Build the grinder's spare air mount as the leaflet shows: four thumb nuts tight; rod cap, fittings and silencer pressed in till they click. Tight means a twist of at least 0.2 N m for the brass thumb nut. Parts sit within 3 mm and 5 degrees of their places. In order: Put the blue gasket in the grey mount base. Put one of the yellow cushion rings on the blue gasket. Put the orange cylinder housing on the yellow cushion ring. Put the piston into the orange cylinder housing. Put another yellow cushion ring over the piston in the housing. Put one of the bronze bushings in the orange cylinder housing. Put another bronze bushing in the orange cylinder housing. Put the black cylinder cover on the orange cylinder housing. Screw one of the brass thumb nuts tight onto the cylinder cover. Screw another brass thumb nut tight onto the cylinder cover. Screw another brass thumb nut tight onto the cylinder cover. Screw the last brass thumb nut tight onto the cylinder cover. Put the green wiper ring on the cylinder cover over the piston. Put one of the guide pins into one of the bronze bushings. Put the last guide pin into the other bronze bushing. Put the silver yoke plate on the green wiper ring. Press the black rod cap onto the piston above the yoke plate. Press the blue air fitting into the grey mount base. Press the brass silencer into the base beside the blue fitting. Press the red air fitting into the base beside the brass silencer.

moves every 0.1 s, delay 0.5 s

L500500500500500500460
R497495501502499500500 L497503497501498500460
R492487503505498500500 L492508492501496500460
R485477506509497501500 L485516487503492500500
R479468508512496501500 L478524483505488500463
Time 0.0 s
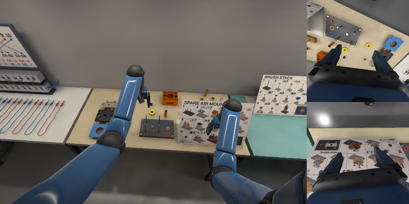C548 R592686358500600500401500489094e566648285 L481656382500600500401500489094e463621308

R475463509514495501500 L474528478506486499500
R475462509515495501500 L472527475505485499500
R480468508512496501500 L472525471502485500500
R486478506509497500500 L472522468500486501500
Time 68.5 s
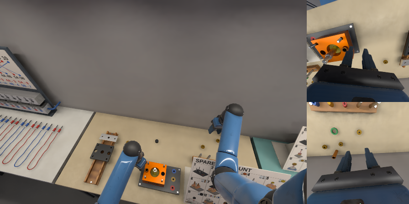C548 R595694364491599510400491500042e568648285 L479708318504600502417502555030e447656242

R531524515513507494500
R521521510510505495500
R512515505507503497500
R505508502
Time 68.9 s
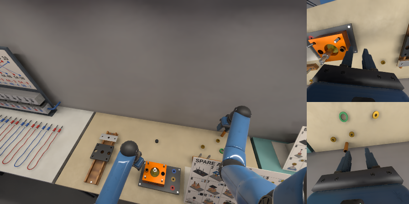C548 R613703374498598522401496511042e575644291 L478708318505600503416502554030e447657242

hold
hold
hold
R499507501
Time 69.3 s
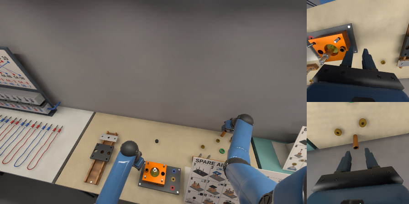C548 R625712379507593537402500519042e579642291 L478708318505600503416502554030e447657242

R500515501
R500516501
R500513501
R500507500
hold
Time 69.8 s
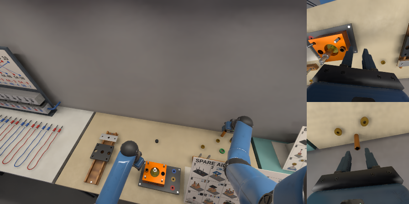C548 R626714379508592538402500520042e579642291 L478708318505600503416502554030e447657242

hold
R500500499500500500460
R500500500500500500460
R500500500500500500460
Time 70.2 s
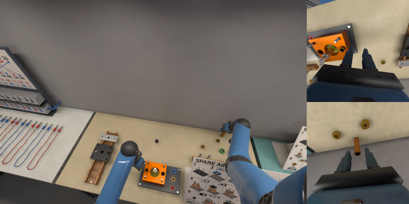C548 R626720380508592538402500520042e581640294 L478708318505600503416502554030e447657242

R500499500500500500460
hold
hold
hold
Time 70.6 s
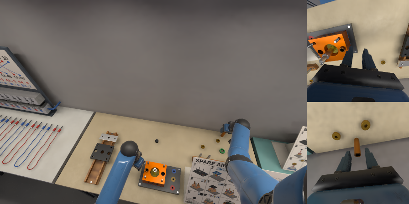C548 R626721380508592538402500519042e581640294 L478708318505600503416502554030e447657242

hold
hold
hold
hold
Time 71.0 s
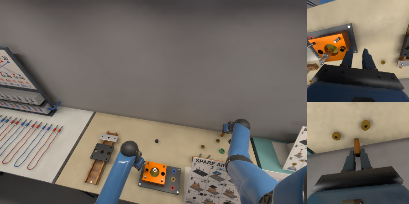C548 R626721380508592538402500520019e581640294 L478708318505600503416502554030e447657242

hold
R500499500
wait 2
R499490499499499501500
R496480497497499501500
R487473492493498503500
R478468486489496505500
R473464482488494505500
R470466480490494505500
R468468478493495504500
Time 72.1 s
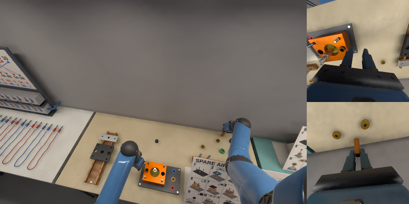C548 R626718380507593537402500519019e581640293 L478708318505600503416502554030e447657242

R468470477497496502500
R467473475501496500500
R466476474504496498500
R467479475506497497500
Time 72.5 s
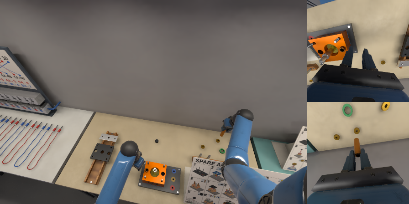C548 R616704373499597523401496513019e577643291 L478708318505600503416502554030e447657242

R469483477507497498500
R476487482505497499500
R484490489502498499500
R492495495
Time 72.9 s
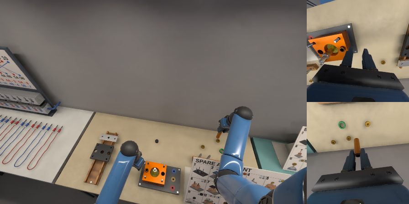C548 R602691363497598521400495507019e570649282 L478708318505600503416502554030e447657242

hold
hold
hold
B500501499
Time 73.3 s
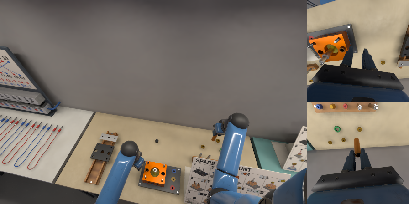C548 R590684354499596529400499502019e561654269 L478708318505600503416502554030e447657242

B501507494
B503519484
B505532474
R495497500 B507543465
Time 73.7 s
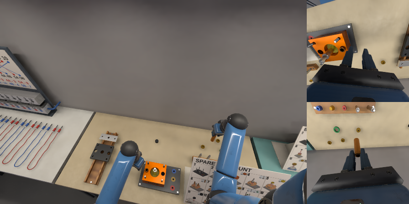C548 R589683353499596529400499502019e560655267 L478708318505600503416502554030e447657241

B509552457
B510557453
B511557453
B510555454
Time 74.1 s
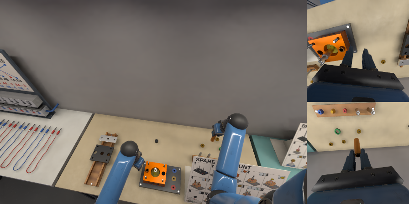C548 R588684354499596529400498502019e559655268 L476707318504600503416502554030e446657241

B509549458
B507540465
B505529475
B502516486
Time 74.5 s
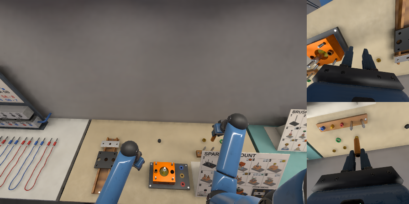C547 R589683354500596530400499502019e564655269 L478708318505600503416502554030e451657241

hold
hold
hold
hold
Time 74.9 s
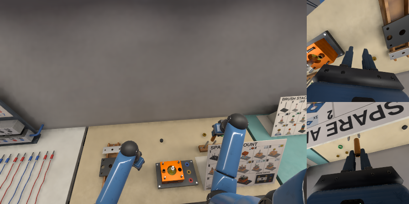C548 R590683353500596529400499502019e563655267 L478708318505600503416503554030e450657241

hold
hold
R489498497500499499500
R480498494500498499500
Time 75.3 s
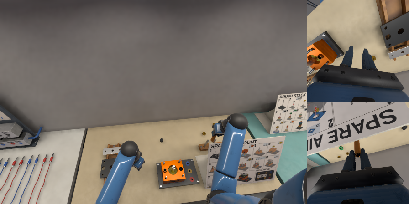C548 R589683354500596529400499502019e560655267 L478708318505600503416502554030e447657242

R469497493499497498500
R459495493498496497500
R453495490498496496500
R452497484498497496500
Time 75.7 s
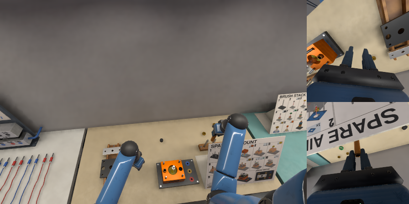C548 R589683353500596529400499502019e561655267 L478708318505600503416503554030e447657242

R455501476499497498500
R460506470501498500500
R466510464502498501500
R471512460503498502500
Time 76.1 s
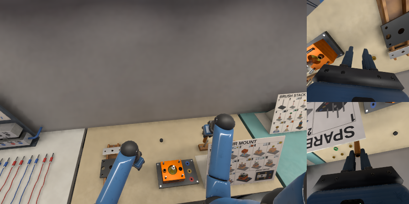C548 R572681350502596528400503497019e555656263 L477708318504600503416502554030e446657242

R474514459505499504500
R474515460506498505500
R477517466506498504500
R481518474505498503500
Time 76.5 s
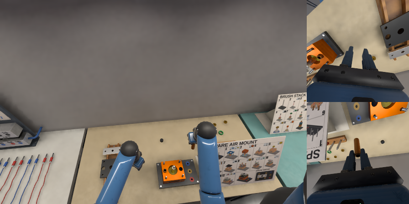C548 R554683339505596528400507493019e553657251 L478708318505600503416503554030e447657241

R488518486503498503500
R496517495
R500511499
hold
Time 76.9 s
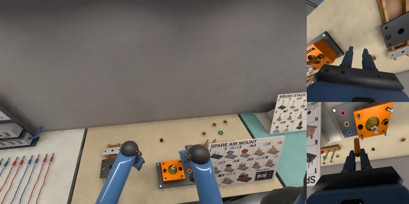C548 R542689322499594535400503491019e556654228 L478708318505600503416502554030e447657242

hold
hold
hold
R502500500501500500500
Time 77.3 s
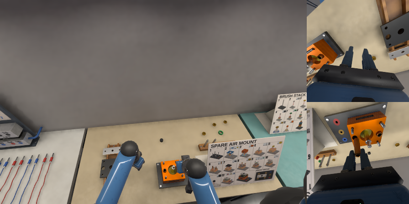C548 R538697317496592539401500489019e561650217 L478708318505600503416502554030e447657242

R504501501
R504503501
R501504500
R500504500
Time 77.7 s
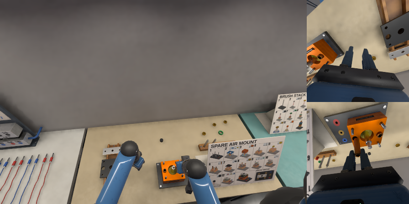C548 R538697316496592538401500489019e562650217 L478708318505600503416502554030e447657242

R500504500
R500505500
R500505499
R500505499
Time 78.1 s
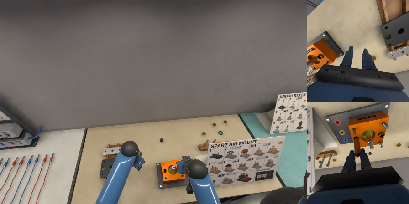C548 R539698317496592539401500489019e561650216 L478708318505600503416502554030e447657242

R500504500
R500503500
hold
hold
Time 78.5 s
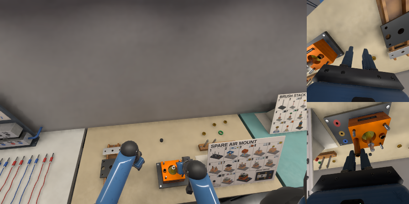C548 R539701317496592539401500489019e561650216 L478708318505600503416502554030e447657242

hold
hold
hold
R501500500
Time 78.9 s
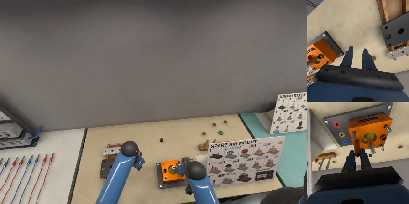C548 R539703317496592539401500489019e561650216 L478708318505600503416502554030e447657242

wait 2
R500506500
R500513500
R500519500
R500521499
R500518499
R500513500500500500514
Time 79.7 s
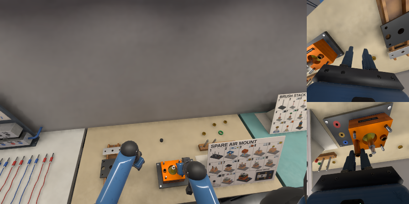C548 R539703317496592539401500489019e561650216 L478708318505600503416502554030e447657242

R500506500500500500511
hold
hold
hold
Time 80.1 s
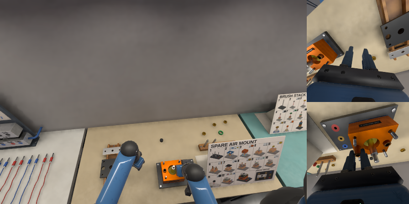C548 R539711317496592539401500489019e561650216 L478708318505600503416502554030e447657242

hold
hold
hold
R500490500 L491504501500497500470
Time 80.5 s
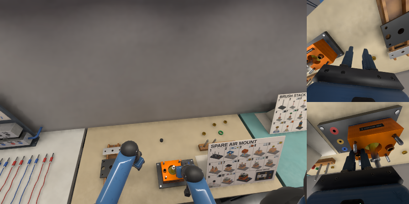C548 R539714317496592539401500489026e561650217 L478708318505600503416502554030e447657242

R500479501500500500470 L481509501499494500500
R500471507500500499500 L471515502499490500500
R498467514499500498500 L462519503499487500500
R488473520497500498500 L456519503499485499500
R476485524495501499500 L453516503499484499500
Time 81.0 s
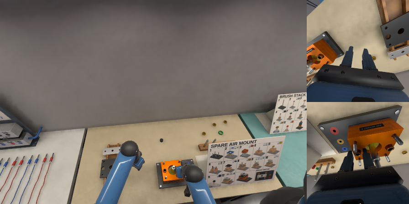C548 R539714317496592539401500489030e561650216 L477708318505600503416502554030e447657242

R464497521493501500500 L451511503499484500500
R455504515492500500500 L450507503498485500500
R451509508492500501500 L449503503499485500500
R450511503493500502500 L449501503499484499500
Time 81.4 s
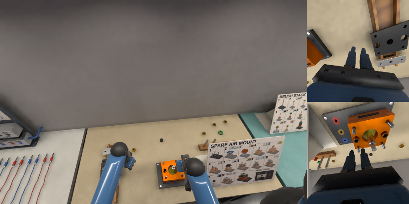C548 R538701321497592538401502489013e560651220 L463715319505600502408504539010e446657240

R450512500493500502500 L451501503499485499500
R450513499493500502500 L455504502499486500500
R450514498493499502500 L468508502499490500500
R450514496493499502500 L482510502500494500500
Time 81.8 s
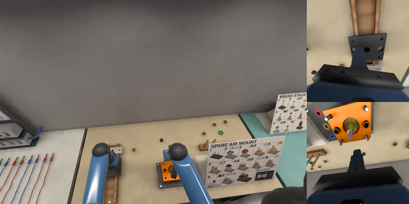C548 R521700329498596529401501490000e557656238 L441720320507600501401507516000e445657240

R451515496493500502500 L492506502500497501500
R452515495494500502500
R452516495494500502500
R452517495494499502500
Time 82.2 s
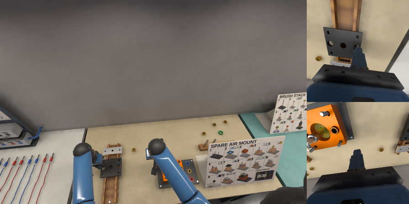C548 R499706329496598518401498490000e550657253 L421721321509600501401509494000e443656245

R454518496494499502500
R459518496495500502500
R470517498497500501500
R483515499498500501500 L500500500
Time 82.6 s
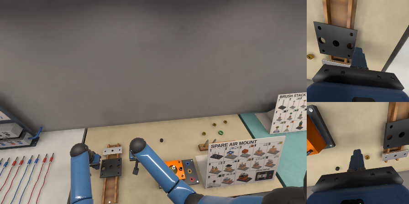C548 R477712327495599509401495490000e539654264 L418723322508600501401508490000e442656247

R493509499
hold
hold
hold
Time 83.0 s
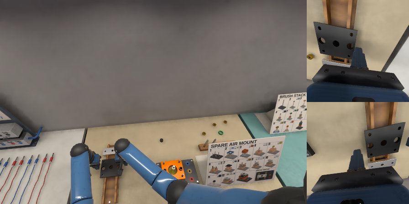C548 R459720325493600500401493490000e524649274 L418723322508600501401508490000e442656247

hold
hold
R500500501
R500500501
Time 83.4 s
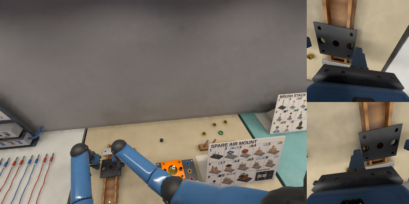C548 R455723325493600499401493490000e520646276 L418724322508600501401508490000e442656247

hold
hold
R500507499500499500500 L501507498
R499513498 L501513497
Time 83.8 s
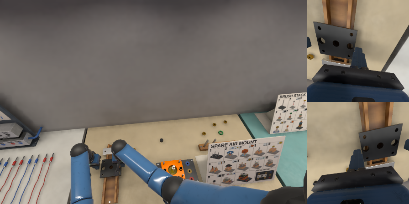C548 R455724325492600499401492490000e520646276 L418724322508600501401508490000e442656247

R498514499 L501515498
R498511500 L501513499
R498507499 L502507500
R496502499 L504501501
R495499499 L505499501
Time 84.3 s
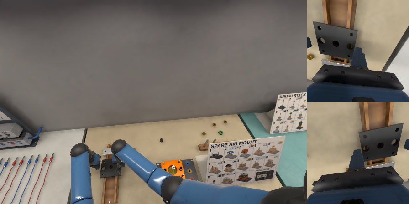C548 R455725325492600499401492490000e519646277 L418725322508600501401508490000e442656247

R495499499500500501500 L506499500
R493499500 L507500500
R491499499 L509500501
hold
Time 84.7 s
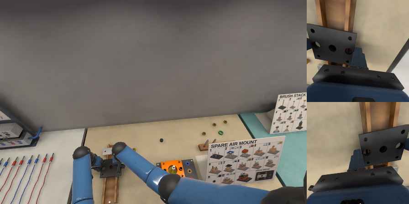C548 R455730325493600499401493489000e517644278 L419730321508600501401508490000e442656247

hold
hold
R492490500 L509492500
R493480500 L510482500
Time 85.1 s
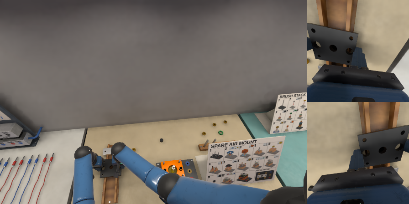C548 R454730325494600499401494489000e516644279 L420730321506600501401506490000e442656247

R496468500 L513472500
R501460499 L518464499
R505456498 L522460498
R508456498 L525460498
